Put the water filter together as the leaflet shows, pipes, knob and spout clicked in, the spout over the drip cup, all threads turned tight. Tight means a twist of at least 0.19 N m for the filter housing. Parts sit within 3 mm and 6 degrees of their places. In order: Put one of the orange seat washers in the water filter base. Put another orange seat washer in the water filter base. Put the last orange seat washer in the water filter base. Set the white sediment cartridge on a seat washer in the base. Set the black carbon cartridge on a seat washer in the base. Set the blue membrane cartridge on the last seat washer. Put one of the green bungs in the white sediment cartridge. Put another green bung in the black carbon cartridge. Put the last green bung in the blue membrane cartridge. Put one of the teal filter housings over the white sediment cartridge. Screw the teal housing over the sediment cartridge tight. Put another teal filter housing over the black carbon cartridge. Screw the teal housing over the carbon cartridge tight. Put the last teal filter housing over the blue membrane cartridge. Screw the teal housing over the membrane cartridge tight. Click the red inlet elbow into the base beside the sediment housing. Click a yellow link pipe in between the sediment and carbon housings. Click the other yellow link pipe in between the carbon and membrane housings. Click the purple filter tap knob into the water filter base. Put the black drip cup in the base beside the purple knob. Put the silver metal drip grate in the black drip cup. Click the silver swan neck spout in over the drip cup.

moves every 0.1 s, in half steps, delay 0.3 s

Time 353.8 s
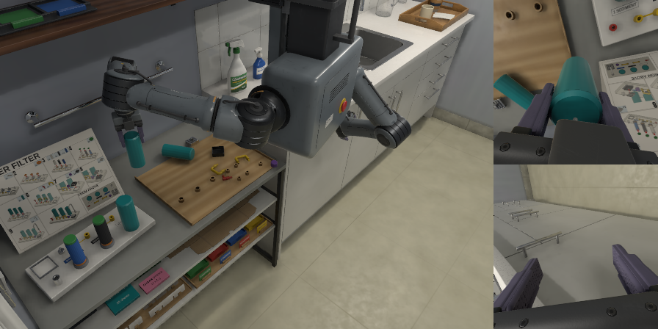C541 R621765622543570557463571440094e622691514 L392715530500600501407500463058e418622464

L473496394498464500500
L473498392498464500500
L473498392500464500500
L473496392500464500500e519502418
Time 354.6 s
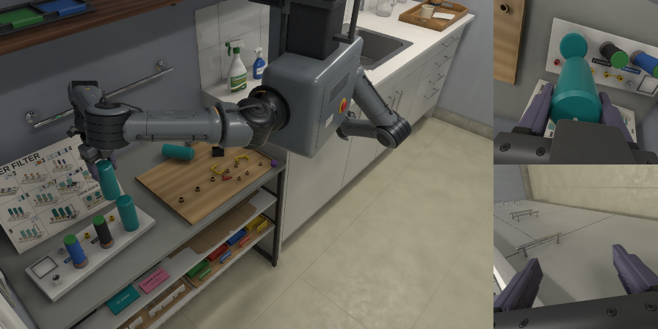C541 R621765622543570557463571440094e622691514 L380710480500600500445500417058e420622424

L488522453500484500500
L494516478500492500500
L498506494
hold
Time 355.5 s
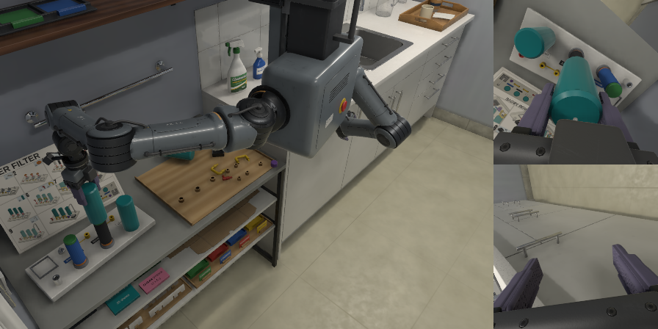C541 R621765622543570557463571441094e622691514 L374713459500600500467500406058e425626410

L500562500
L500576500e493520511
L500580500
L500578500
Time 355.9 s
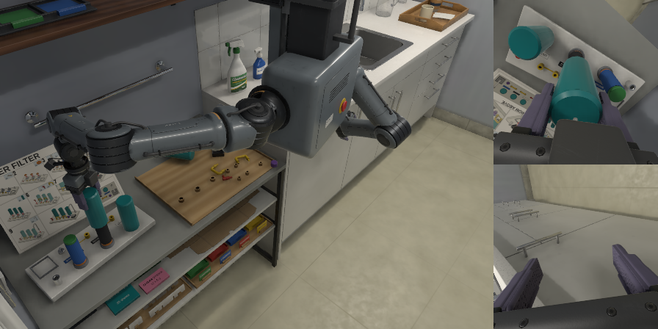C541 R621765622543570557463571441094e622691514 L373720460500600500467500406058e424629412

L500560500
L500540500
L500528500
L500522500
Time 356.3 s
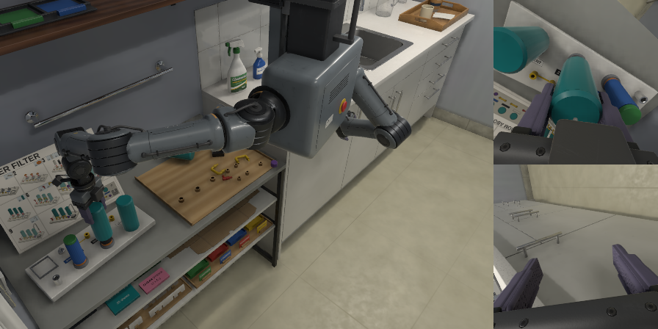C541 R621765622543570557463571441094e623691514 L374738460500600500467500406058e422634415

L500514500
hold
L500500500
hold
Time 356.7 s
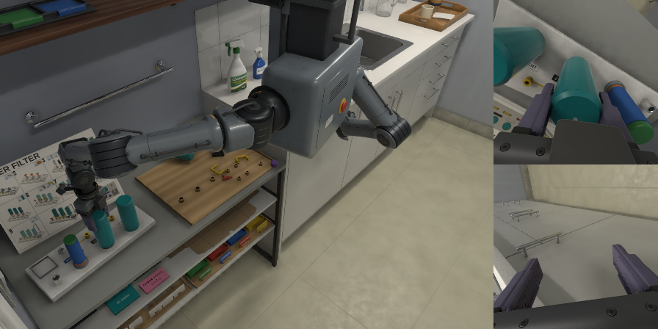C541 R621765622543570557463571441094e623691514 L374745460500600500467500406058e421638417

L500500500500502500507
L500500500500516500500
L500500500500534500500
L500500500500562500500
L500500500500586500500
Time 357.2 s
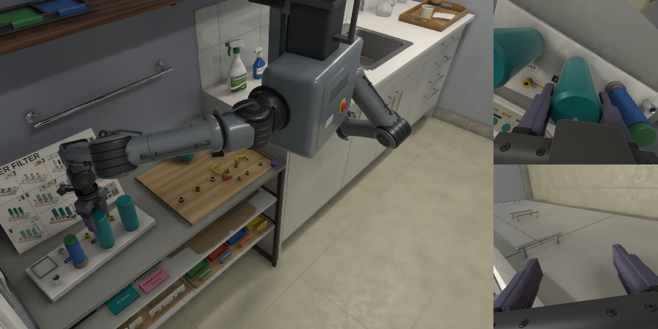C541 R621765622543570557463571441094e623691514 L374746460500600500465500406058e421638417

Re500498500 L498500500500596500500e500504498
L498500500500598500500
L498500500500598500500
L498500500500598500500e498506498
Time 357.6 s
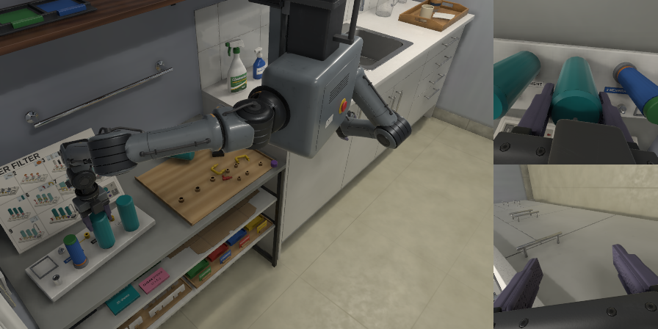C541 R621765622543570557463571441094e623691514 L374746460500600500423500436058e421637418

L498500500500598500500
L498500500500598500500
L498500500500598500500
L498500500500590500500
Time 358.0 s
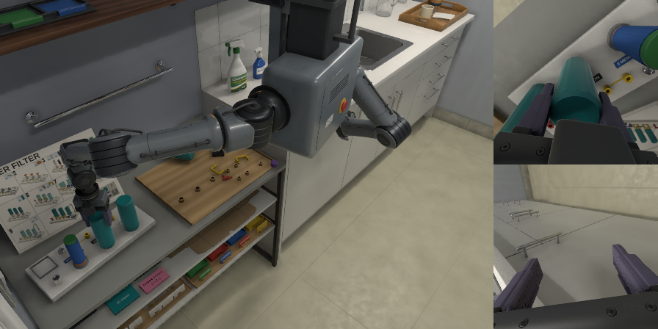C541 R621765622543570557463571441094e622691514 L374746460500600500400500505058e421637418

L498498500500556500500
L498498502500520500500
hold
hold
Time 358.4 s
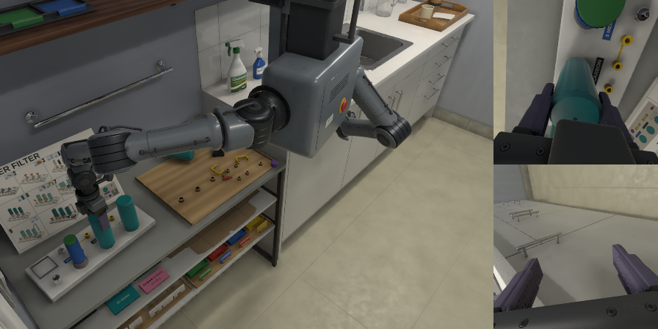C541 R621765622543570557463571441094e622691514 L374746459500600500426500567058e421636418

L498500500500500500510
hold
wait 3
L500500500
L500500500500494500500
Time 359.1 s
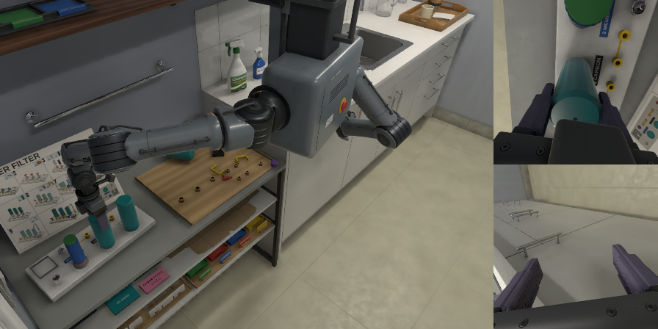C541 R621765622543570557463571441094e622691514 L374746459500600500428500570058e421635418

L500500500500458500500
L500500500500418500500
L502500500500402500500e502506496
L500500500500400500500
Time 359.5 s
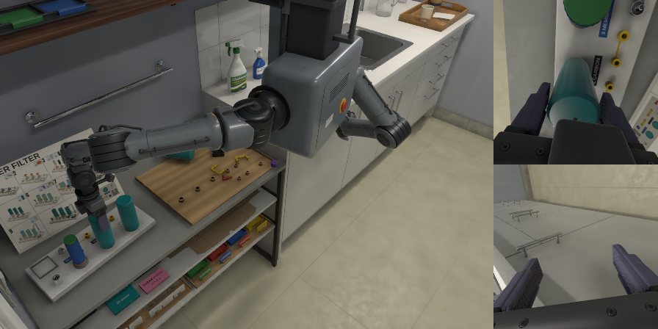C541 R621765622543570557463571441094e622691514 L374746460500600500427500568068e421636419

L498500500500398500500
L500500498500398500500
L502500500500398500500
L500500500500398500500
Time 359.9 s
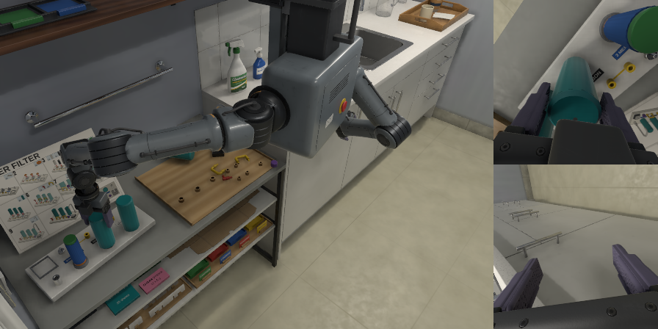C541 R621765622543570557463571441094e622691514 L374746460500600500400500507068e421638418

L500500500500400500500
L500500500500400500500
L500500500500398500500e504508496
L500500500500398500500
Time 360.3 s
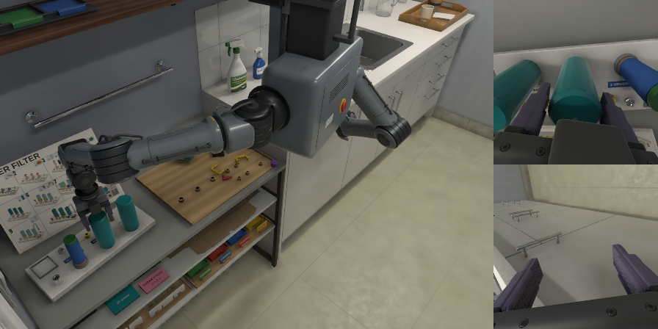C541 R621765622543570557463571441094e623691514 L374746460500600500418500443068e422641416

L500500500500400500500
L500500500500398500500
L500500500500398500500
L500500500500398500500e502504498
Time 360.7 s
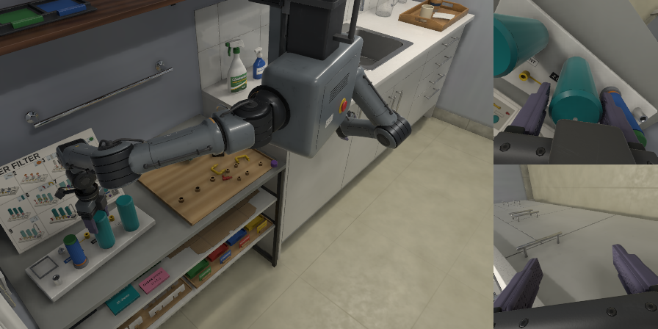C541 R621765622543570557463571441094e622691514 L374746460500600500491500400068e422644415

L500500500500398500500
L500500500500398500500
L500502500500400500500
L500500500500400500500
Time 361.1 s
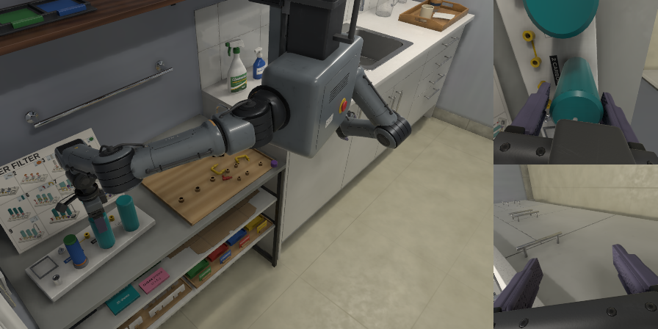C541 R621765622543570557463571441094e622691514 L374746460500600500563500422068e423646414

L500500500500398500500
L500500500500406498500
L500500500500442500500
L500500502500480500500
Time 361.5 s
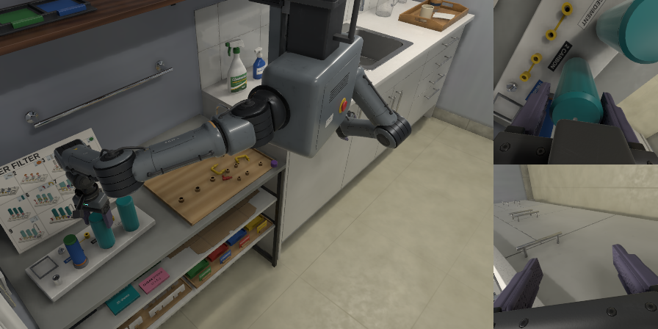C541 R621765622543570557463571441094e622691514 L374746460500600500599500488068e423648414

hold
L500500500500500500497
hold
hold
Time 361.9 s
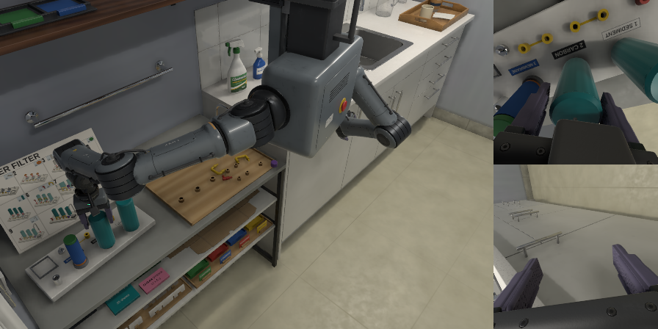C541 R621765622543570557463571441094e622691514 L374746460500600500594500533068e424650414

hold
hold
L500500500500500500497
hold
L500500500500500500497
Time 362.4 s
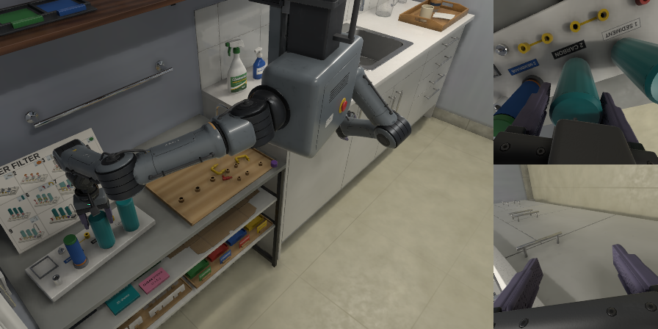C541 R621765622543570557463571441094e622691514 L374746460500600500594500533065e424650413

hold
L498500500500500500497
hold
L498500500500500500497
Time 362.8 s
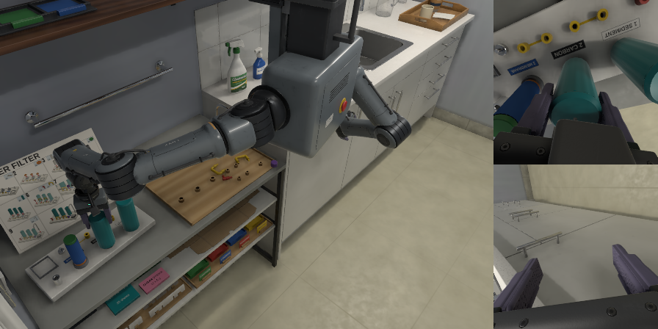C541 R621765622543570557463571441094e622691514 L374746460500600500594500533059e424650413

L498500500500504500500
L498502500500516500500
L498502500500534500500e498492502
L498502500500566500500
L498502500500594500500
L498502500500606500500
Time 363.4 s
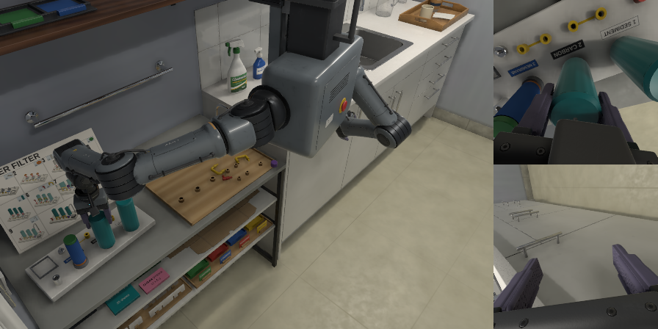C541 R621765622543570557463571441094e622691514 L374746460500600500595500530058e424650414

L498502502500610500500
L498502502500610500497e498482504
L498502502500610500500
L498502502500610500500
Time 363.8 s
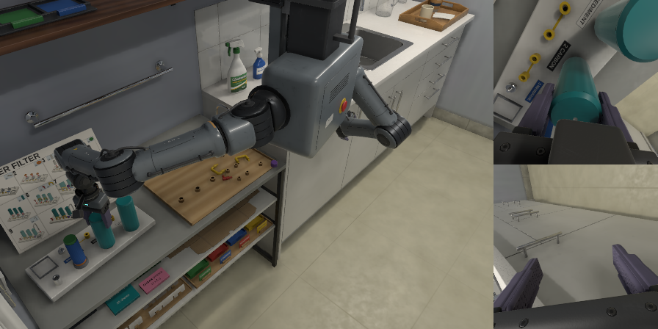C541 R621765622543570557463571441094e622691514 L374746459500600500594500467057e423648414

L498502502502610500500
L498500502502610500500
L498500502500608500500
L498500502500608500500e497486506
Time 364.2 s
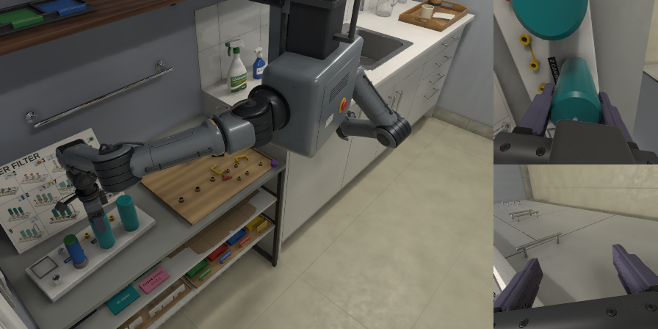C541 R621765622543570557463571440094e622691514 L374746459500600500540500408057e422645415

L498500502500608500500
L498500502500608500500
L498500502500610500500
L498500502500608500500e497482508
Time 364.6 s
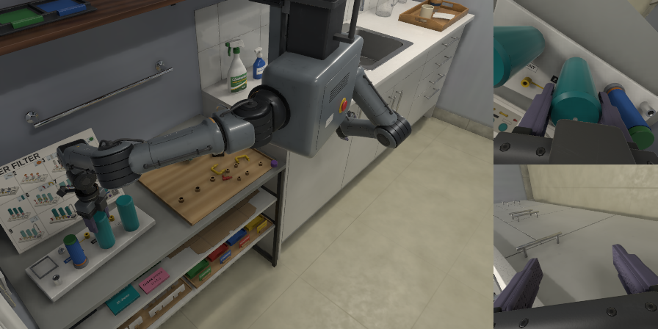C541 R621765622543570557463571441094e622691514 L374746459500600500469500405057e422643416

L498500502500608500500
L498500502500608500500
L498500502500608500500
L498498502500608500500
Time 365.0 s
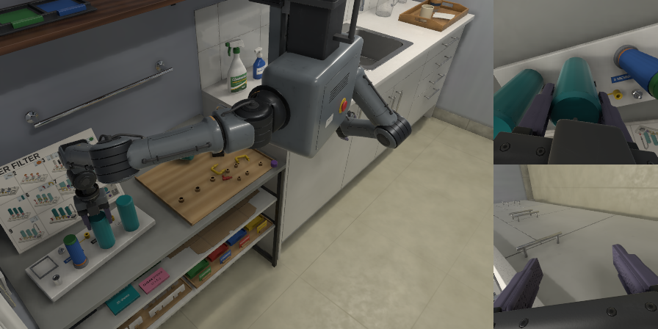C541 R621765622543570557463571441094e622691514 L374746459500600500405500467057e421640417

L498498502500602500500e497482510
L498498502500562500500
L498498502500522500500
hold
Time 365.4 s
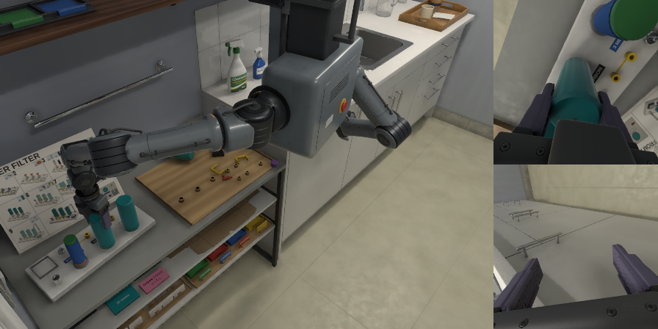C541 R621765622543570557463571441094e622691514 L374746459500600500412500547057e421637418

hold
L498498502500498500511
hold
hold
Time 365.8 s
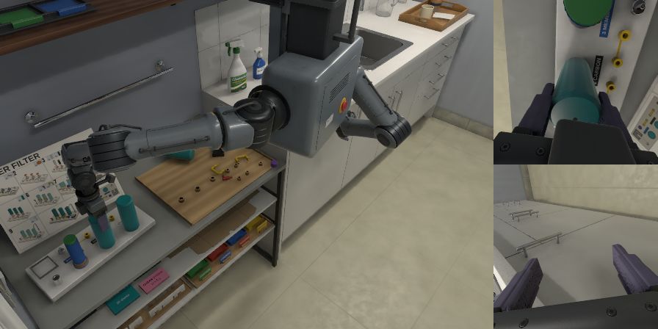C541 R621765622543570557463571440094e622691514 L374746459500600500428500570057e420635419

hold
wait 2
L502500498500492498500
L502502498500458500500
L500502500500420500500
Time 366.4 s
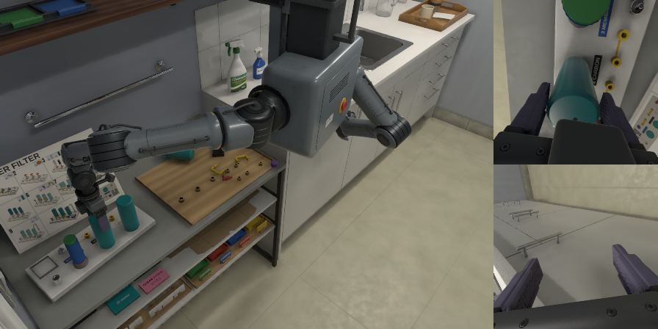C541 R621765622543570557463571441094e622691514 L373746460500600500428500570068e420635419

L500500500500402500500
L500500500500398500500
L500500498500398500500
L500500498500398500500e502506496
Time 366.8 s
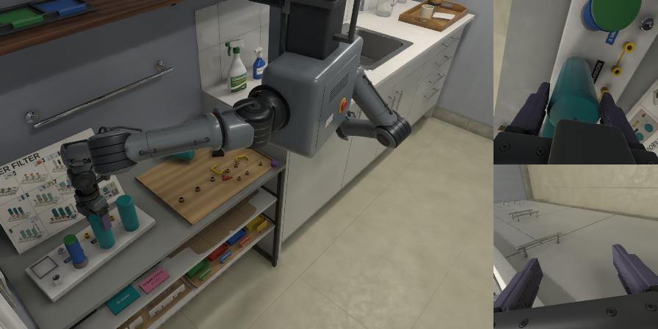C541 R621765622543570557463571441094e622691514 L374746460500600500415500552068e421637418

L500500500500398500500
L498498502500398500500
L500500500500398500500
L500502500500400500500
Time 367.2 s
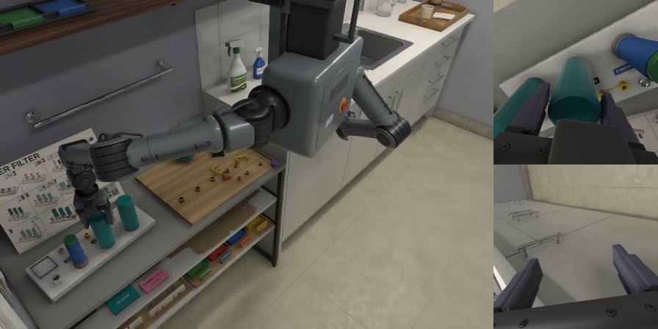C541 R621765622543570557463571441094e622691514 L374746459500600500405500469068e421640417

L500500500500400500500
L500500500500398500500
L500500500500398500500
L500500500500400500500e502506498
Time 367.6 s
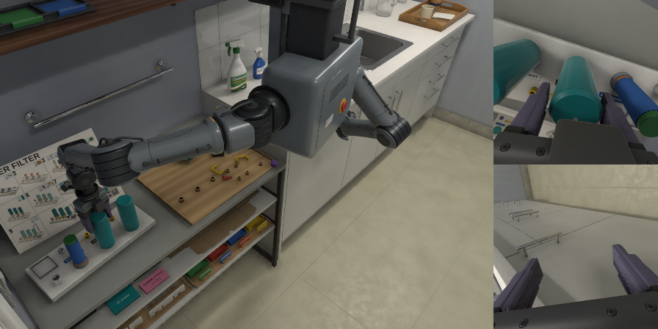C541 R621765622543570557463571441094e623691514 L374746460500600500454500411068e422643416

L500500500500400500500
L500500500500398500500
L500500500500398500500
L500500500500398500500
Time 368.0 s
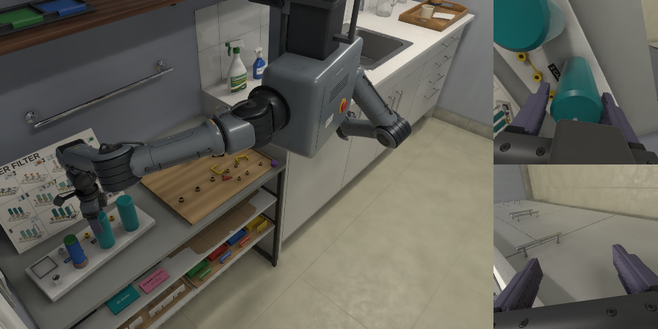C541 R621765622543570557463571441094e622691514 L374746460500600500529500404068e422645415

L500500500500398500500
L500500500500400500500e500504500
L502500500500400500500
L500500502500406500500
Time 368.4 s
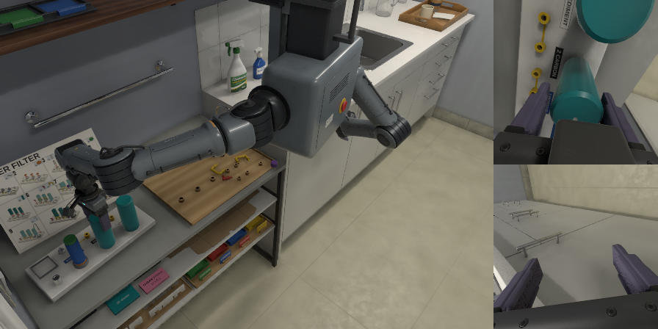C541 R621765622543570557463571441094e622691514 L374746460500600500588500452068e423648414

L500502500500440498500
L500500500
hold
L500500498500500500497
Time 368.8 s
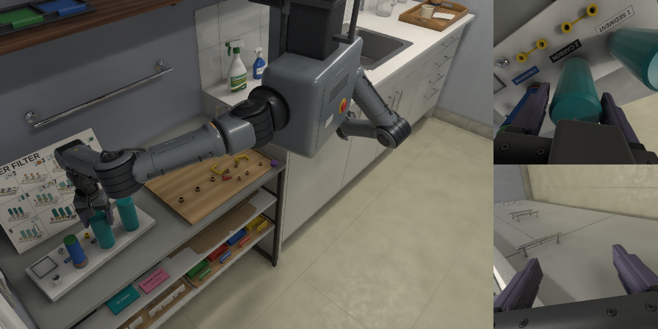C541 R621765622543570557463571441094e623691514 L374746460500600500597500524068e423649414

L500500500
hold
hold
L500500500500502500497
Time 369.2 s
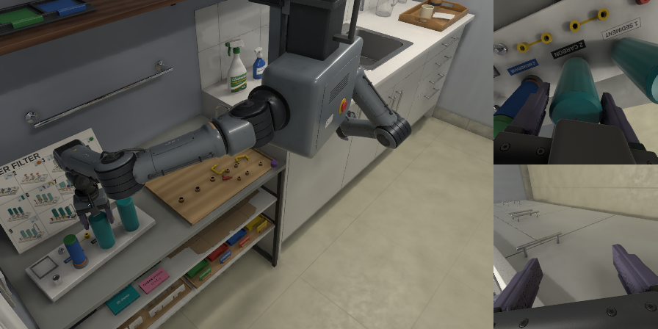C541 R621765622543570557463571441094e623691514 L374746459500600500594500533068e423650414

hold
L500500500500500500497
hold
L500500500500500500497
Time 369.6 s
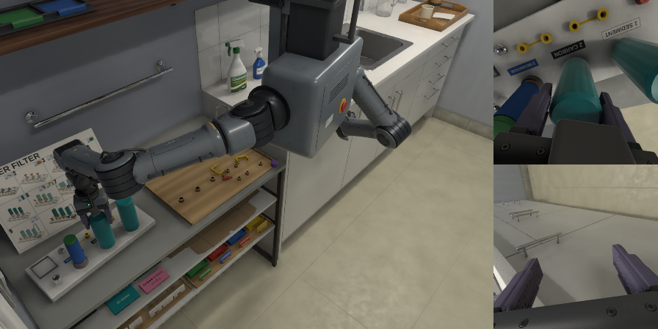C541 R621765622543570557463571441094e623691514 L374746460500600500595500532062e423650414

hold
L498500500500502500500
L498502500500516502500
L498504500500534502497
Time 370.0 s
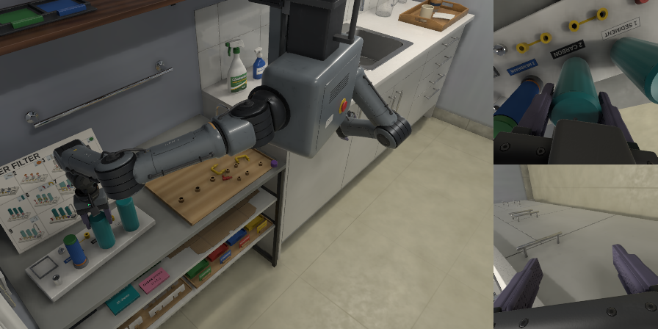C541 R621765622543570557463571441094e623691514 L374746460500600500595500533058e423650414

L498504500500566500500
L498504500500594500500
L498502502500606500497e495486506
L498502502500610500500
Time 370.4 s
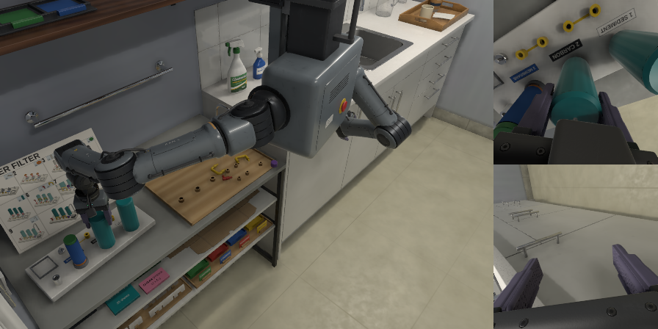C541 R621765622543570557463571440094e623691514 L374746459500600500599500514058e423650414

L498502502502610500500
L498502502502610500500
L498502502500610500500
L498502502500610500500
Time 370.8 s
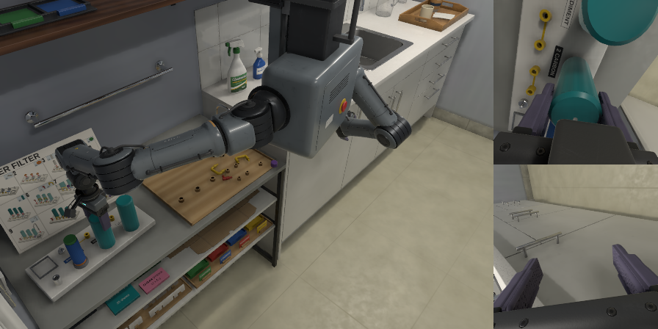C541 R621765622543570557463571440094e623691514 L374746459500600500580500440058e423647415

L498502502502610500500e498482504
L498502502502610500500
L496502502500610500500
L498502502500608502500
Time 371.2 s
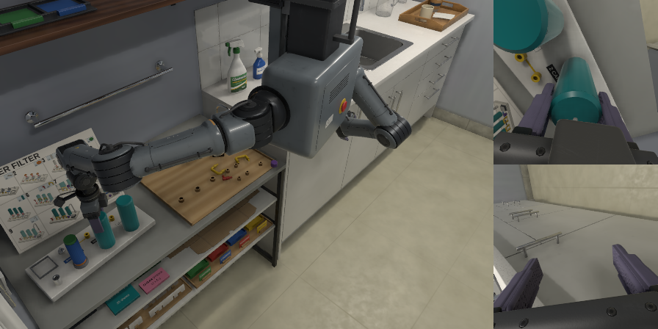C541 R621765622543570557463571440094e623691514 L374746459500600500520500402057e422645415

L498500502502608500500
L498500502500608500500
L498500502500608500500e497484508
L498500502502608500500
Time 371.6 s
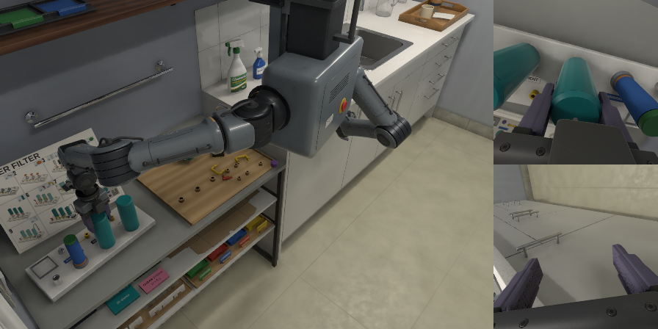C541 R621765622543570557463571441094e622691514 L374747459500600500434500425057e422642416

L498500502502608500500
L498500502500610500500
L498500502500608500500e495482510
L498500502500600500500
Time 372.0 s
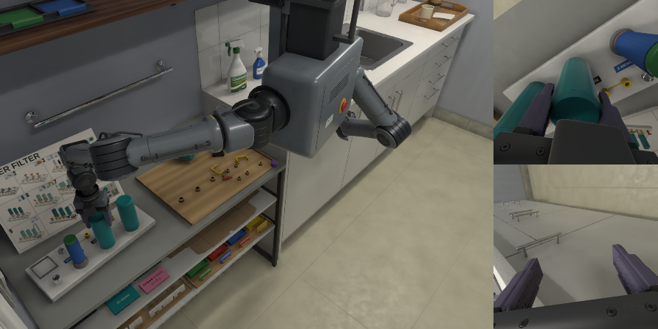C541 R621765622543570557463571441094e622691514 L374747459500600500401500487057e421639417

L498498502500562500500
L498498502500522500500
hold
hold
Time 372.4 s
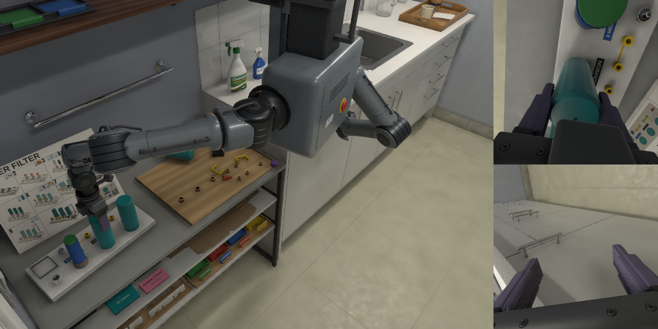C541 R621765622543570557463571441094e622691514 L374747459500600500425500567057e420636419

L498498502500500500511
hold
hold
hold
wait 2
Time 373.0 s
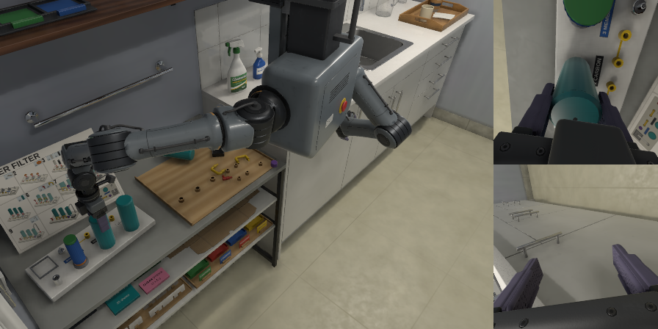C541 R621765622543570557463571441094e622691514 L374747459500600500429500570057e420636419

L500502498500492500500
L500502498500456500500
L500500500500418500500
L500500500500402500500
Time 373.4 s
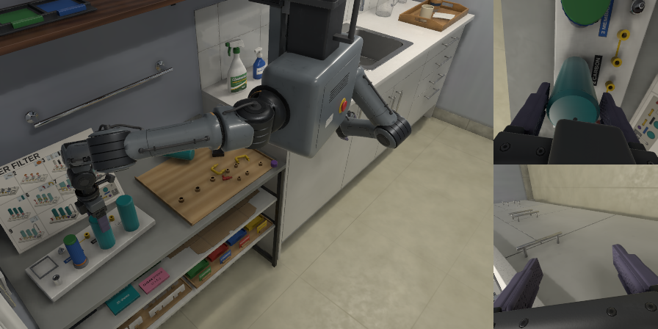C541 R621765622543570557463571441094e622691514 L374746460500600500428500570068e420635419

L500500500500400500500
L500500500500398500500e502508496
L500500500500398500500
L500500500500398500500
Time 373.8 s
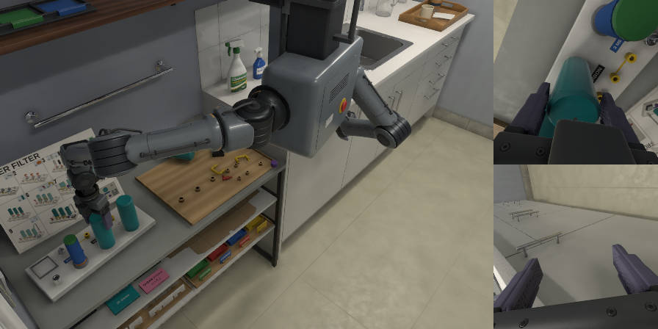C541 R621765622543570557463571441094e622691514 L374747460500600500403500526068e421638418

L500500498500398500500
L500500500500398500500
L500500502500400500500
L500500500500400500500
